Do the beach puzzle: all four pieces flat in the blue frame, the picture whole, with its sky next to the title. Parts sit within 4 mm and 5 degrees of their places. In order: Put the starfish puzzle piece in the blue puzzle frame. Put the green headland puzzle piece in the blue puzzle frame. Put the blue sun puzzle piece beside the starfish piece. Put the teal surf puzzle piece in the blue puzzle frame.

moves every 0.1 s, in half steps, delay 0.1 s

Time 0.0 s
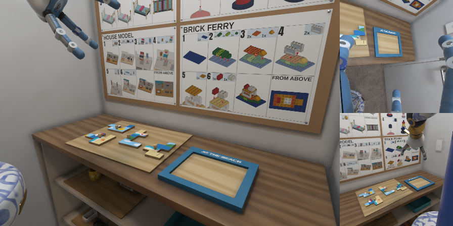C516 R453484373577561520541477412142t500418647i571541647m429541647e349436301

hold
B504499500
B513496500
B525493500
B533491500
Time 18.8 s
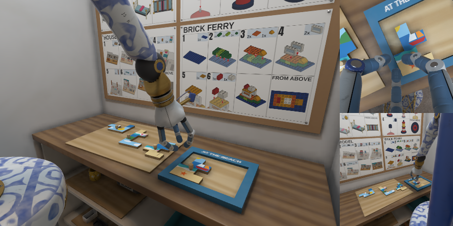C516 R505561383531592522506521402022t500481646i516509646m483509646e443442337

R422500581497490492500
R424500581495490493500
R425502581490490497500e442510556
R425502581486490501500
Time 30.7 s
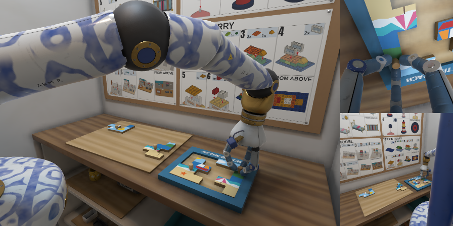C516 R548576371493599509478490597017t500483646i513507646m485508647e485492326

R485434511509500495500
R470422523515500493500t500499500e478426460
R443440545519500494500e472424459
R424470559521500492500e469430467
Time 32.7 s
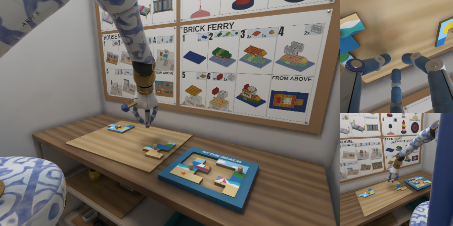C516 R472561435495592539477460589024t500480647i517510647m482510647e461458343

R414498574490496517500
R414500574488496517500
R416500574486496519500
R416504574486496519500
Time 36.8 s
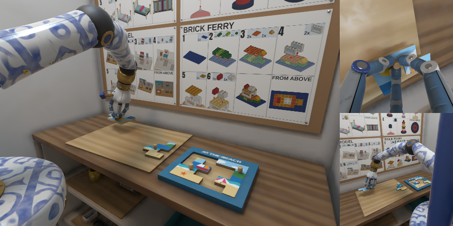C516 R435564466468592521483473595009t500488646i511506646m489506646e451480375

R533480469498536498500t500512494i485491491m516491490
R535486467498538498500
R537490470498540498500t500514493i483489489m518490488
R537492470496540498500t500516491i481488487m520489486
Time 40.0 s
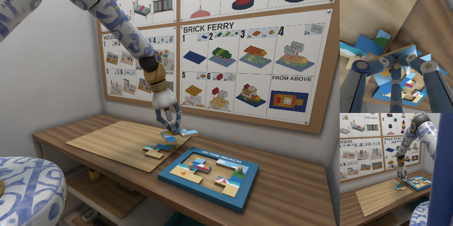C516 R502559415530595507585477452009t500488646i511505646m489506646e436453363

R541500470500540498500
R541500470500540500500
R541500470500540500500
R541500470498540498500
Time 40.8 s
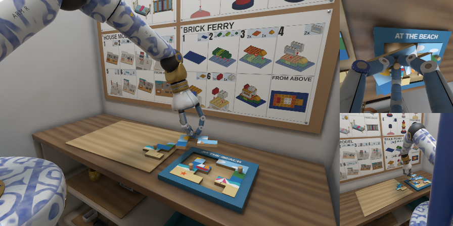C516 R518559403530595490548476416009t500488646i511505646m489506646e441461369

R532530477500536498500
R524546480500534498500
R513550489498522500500t500513493i486491492m516490490
R504544496t500512494i487492493m515491491
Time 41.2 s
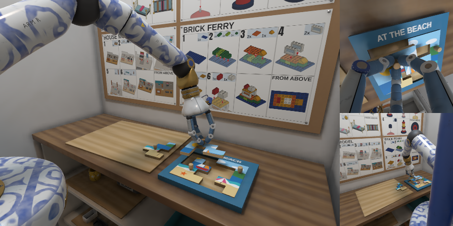C516 R525565397526595482520476405009t500488646i511505646m489506646e446469372

R500526500500502498500
Rm515491490
hold
hold
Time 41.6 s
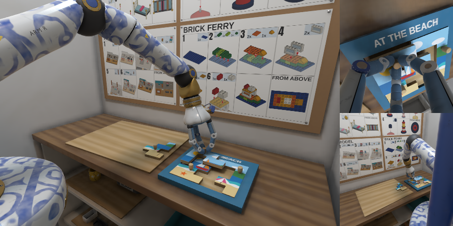C516 R526571396526595480516476404009t500488646i511506647m489506646e448474374

R500500504502498500500
R499502506504498500500
R499504506504498500500
R500506502
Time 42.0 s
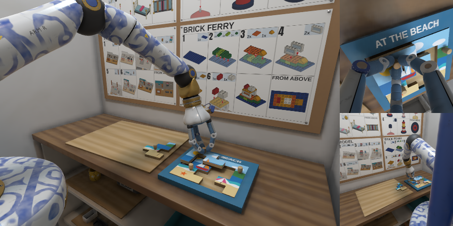C516 R526572397526595482517477404009t500488646i511506647m489506646e448473374

R500506500
R500508500
R500510500
R500510500
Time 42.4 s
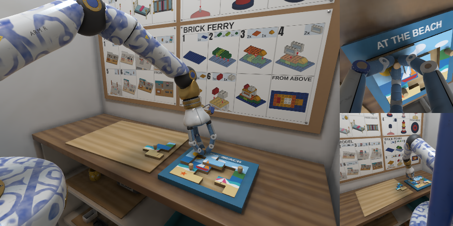C516 R526573397526595483517478404009t500488646i511506647m489506646e448474374

R500508500
R500508500
hold
R500502500
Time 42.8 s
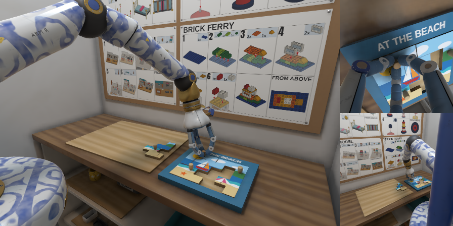C516 R526575397526595483517478404009t500488646i511506647m489506646e448475374

Ri487491492
Rt500513493i486491491m515490490
Rt500510494i488492493m512492492
Rt500504498i496498498m504497498
Rt500499500i500501500m499500500
Rt500498500i501501500m499501500
Rt500498500i501501500m499501500
Rt500498500i502501500m498501500
Rt500497501i502501500
Rt500497501
R500498500t500496501i502501500m498501500
R500482500t500492501i504503500m497502500
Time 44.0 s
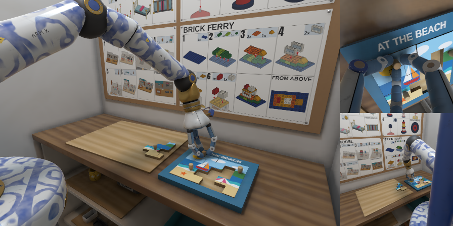C516 R526575397526595483517478404015t500485646i514507647m486508647e448475374

R498462500502498498500t500492501
R490444501511490495500t500497500
R479440506519482490500t500501500
R459448512523476486500m499500500
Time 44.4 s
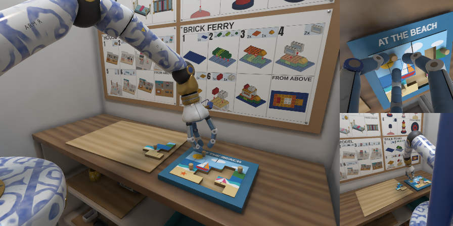C516 R525567398529595489521482404025t500478647i518510647m483510647e446469372

R438464518522474486500i500500499
R419480524521470488500
R409494529519468490500
R400500530515468493500
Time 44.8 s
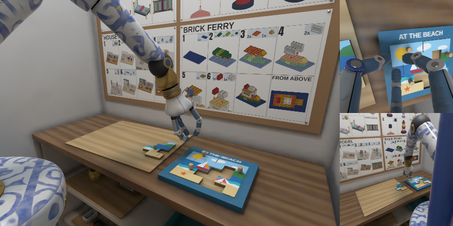C516 R514561402538592508536493407024t500480647i518510646m483510647e436453363

R398504532508468499500
R402512532501470506500
R413522529497472510500
R435526522497478510500
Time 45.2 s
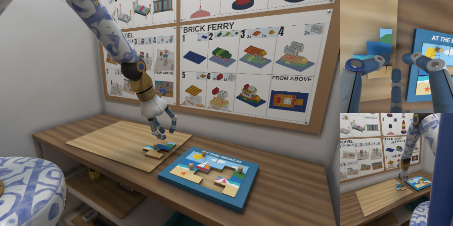C516 R491562410535591523558498419024t500480647i518510646m483510647e428446358

R458520514497486508500
R479512506
hold
hold
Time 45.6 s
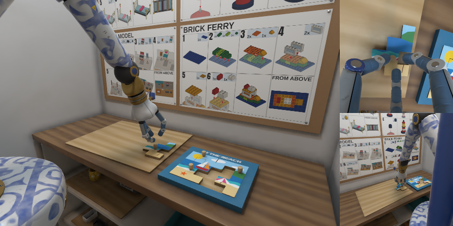C516 R483566412529593524565499424024t500480647i518510646m483510647e428446359

R500500500
R500502500
R502512500
R502522500
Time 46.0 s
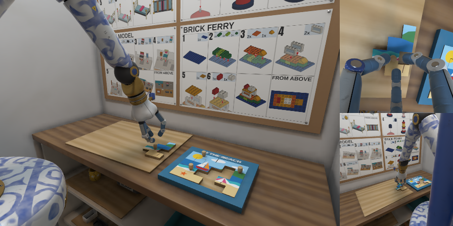C516 R483566412529593524565500424024t500480647i518510646m483510647e428446359

R502532500
R502538500t500503500i498499500m502499500
R502536500t500505500i496498500m504498500
R500526500t500505500
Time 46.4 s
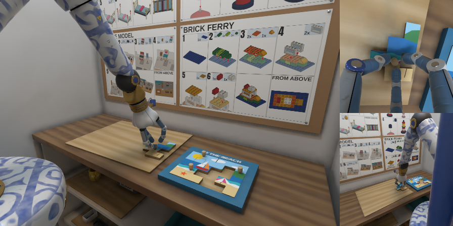C516 R484572412529593524565499424024t500480647i518510646m483510647e431450362

R500514500t500505500i496498500m504498500
Rt500505500i496498500m504497500
Rt500505500i496498500m504497500
Rt500499500i496498500m499500500
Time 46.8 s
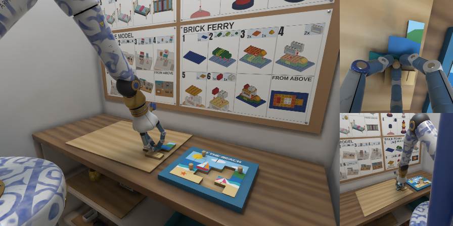C516 R484576412529593524565499424013t500486647i513507646m487507647e432452364

R500500500t500502499i499500500m502499499
Rt500509495i492495495m510494494
Rt500515492i485491490m518490489
R500498500t500514493m516490490
R500486500
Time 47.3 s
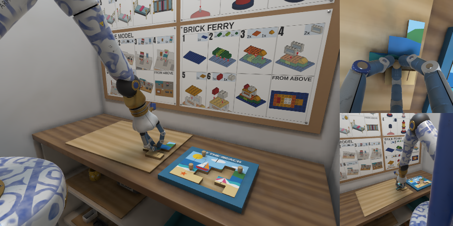C516 R484576412529593524565500424009t500488646i511506646m489507646e432452364

R500472500t500512494m515490491
R500458500i487492492
R500452500
R500458500
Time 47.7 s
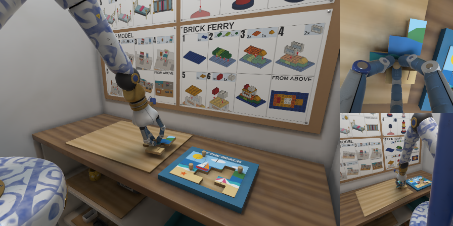C516 R484570412529593524565500424009t500488646i510506646m489507646e430449361

R500468500
R502482500
hold
hold
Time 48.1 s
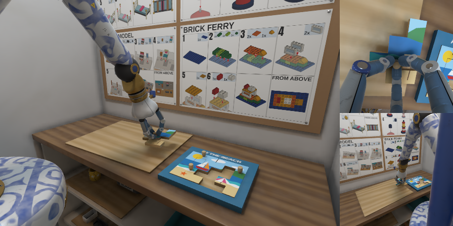C516 R484564412529593524565500424009t500488646i510506646m489507646e428446358

hold
R511490489500500502500
R525482476498500504500
R542476458495502508500e534490463
R556478443493504509500e540492458
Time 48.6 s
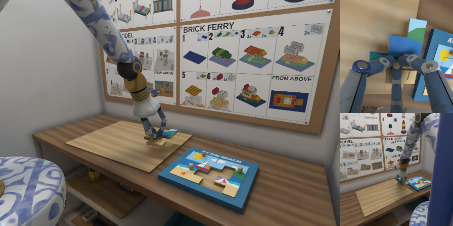C516 R485563411528593524565500424009t500488646i510506646m489507646e430445356

R567484432493506509500t500513494i486491491m515489490e542496460
R572490427495506506500t500512494i487492492m514489491e542500464
R572496427498506504500e540502464
R572498425498506502500e540504464
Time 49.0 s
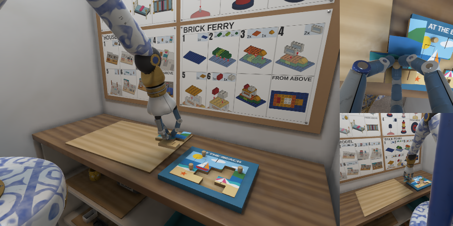C516 R499559397523595519562501422009t500488646i510506646m489507646e438444347

R572500425500506500500
R572500423500506498500
R572502423500506498500
R568508428500506500500
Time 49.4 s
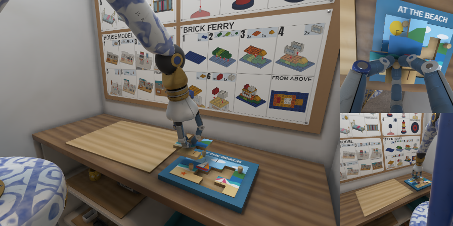C516 R514559380523596518559501419009t500488646i510506646m489507646e446445339

R554532443500506500500
R538554462
R520556482t500513493i486491491m515488490
R505542492t500515492i484490489m517487488
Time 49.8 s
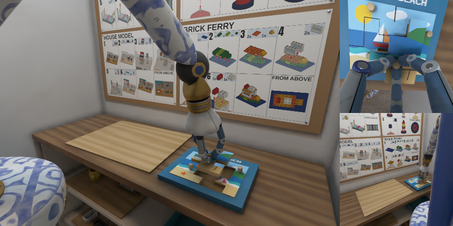C516 R525565368523596517556501417009t500488646i510506646m489507646e455450335

R498522498t500516491i482489488m519486487
Rt500512494i487492492m514489491
hold
hold
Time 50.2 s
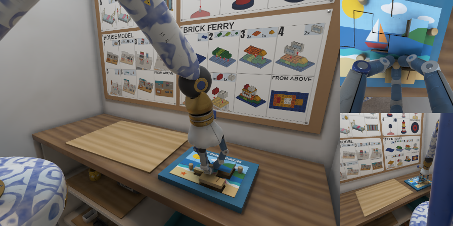C516 R526571367524596517556500417008t500488646i510506645m489506646e459453335

R502502500500500504500
R504506500497498506500
R504508498
R500506500500498502500
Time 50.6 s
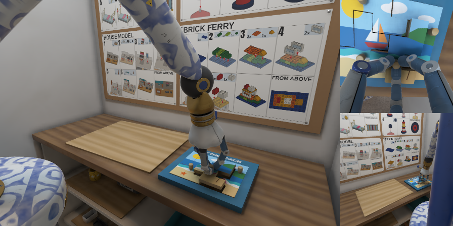C516 R526572367522596516556501417009t500488646i510506645m489506646e460453336

R500508500
R500512500
R500512500
R498510500
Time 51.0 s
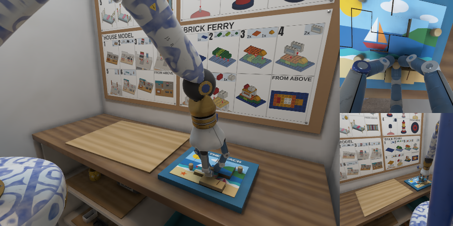C516 R526574367521597516557501418009t500488646i510506645m489506646e461455336

R500510500
R500510500
hold
Rt499513493m515488490
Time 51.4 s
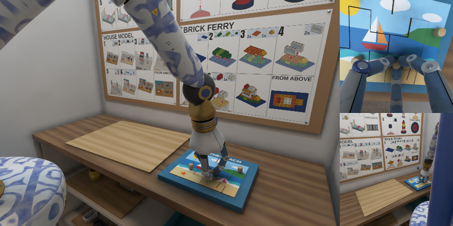C516 R526576367521597516557501418009t500488646i510506645m489506646e462456336

Rt499515492i485490490m517487488
Rt499517491i483489489m519486487
Rt500513493i486491491m515489490
Rt500505498i495497497m505496497
Rt500499500i500501500m499500500
Rt500499500i501501500m499501500
Rt500498500i502501500m498501500
R500502500t500498500m498501500
Rt500498500i502501500m497501500
hold
Ri500500499
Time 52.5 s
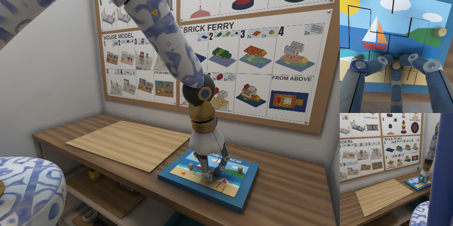C516 R526576367521597516557501418015t500484647i513508646m487508646e462456336

Ri499500500m497501501
R500498500t500497500i501501500m496502501
R500482500t500496500i503502501m494504501
R498462500i504502501m494504501
R492436499500500498500m498502501
R482418498500500496500t500498500i504502501m499500500
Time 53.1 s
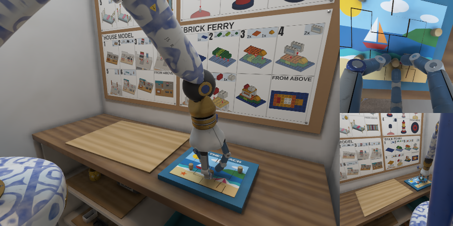C516 R526574367521596516557501418022t500481647i515509646m482510646e460454335

R460414496503500494500t500492500i508504501m496503500
R436426494503500492500t500487499i512507500m491505499
R416438494503500492500t500487500i511506500m490506500
R406448493503500494500
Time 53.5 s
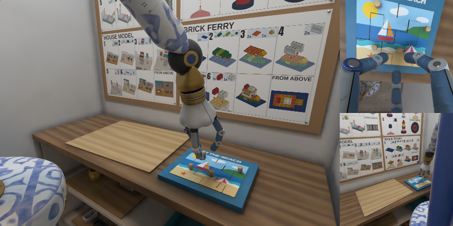C516 R518556367525595518557500418036t500473647i522513647m478513647e446442332

R402454492505500494500
R402456492505500494500t500499500i502501500m498501500
R406458493503500494500
R416462492502500496500
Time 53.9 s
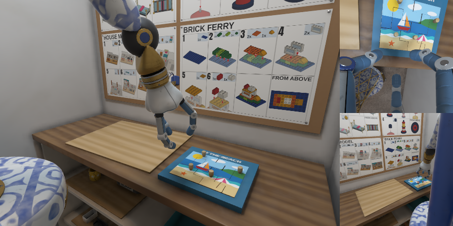C516 R499545365531593521557500418052t500465647i529517647m471517647e426432325

R436472494502500496500
R456480496
R478490500
hold
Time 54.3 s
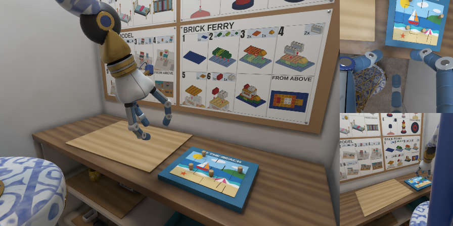C516 R486539364534591523557499418053t500465647i530517647m470517647e411429317

hold
hold
hold
hold
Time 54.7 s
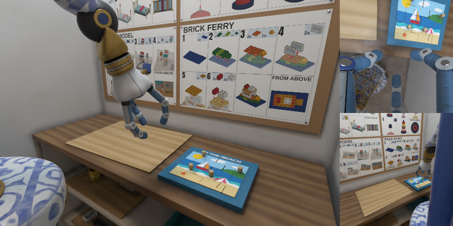C516 R484539364534591522557499418053t500465647i530517647m470517647e410429317

hold
hold
hold
hold
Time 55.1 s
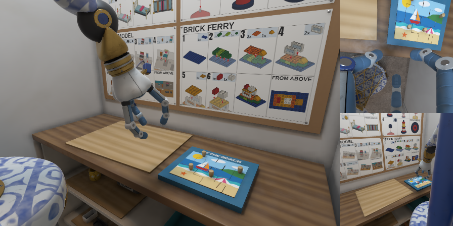C516 R484539364533592522557499418053t500465647i530517647m470517647e410429317

hold
